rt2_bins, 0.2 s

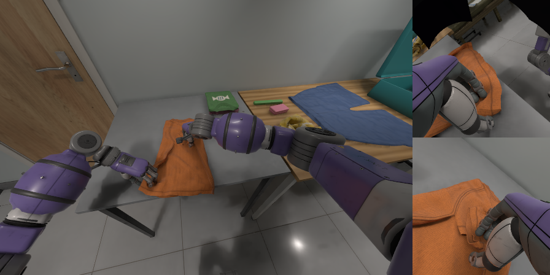R 598 -20 809, 7 7 -99, 97 22 9, 29, tips 15 26 124, 21 69 125, 4 71 125, -13 66 122. L 438 162 797, -8 -8 -99, 26 96 -10, 31, tips 15 -24 124, 21 -69 125, 4 -70 125, -13 -68 122. Base. Head -11 47. Camera 173 -16 1284, 67 -14 -73, -20 -98 0

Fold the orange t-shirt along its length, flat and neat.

0 128 128 128 128 128 128 198 128 130 128 128 126 128 128 125 128 128 126 128 128 126 128 123 130 128 193 128 126 128 128 131 128 128 132 128 128 129 128 128 128 128 128 128
